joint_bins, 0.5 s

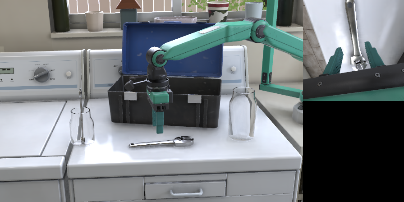R joints 26 60 44 76 11, 582 -283 69, 0 0 -100, -60 -80 0, 49. Camera 1419 468 551, -69 -64 -33, -67 74 -2

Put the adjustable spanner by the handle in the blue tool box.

129 136 136 112 142 113
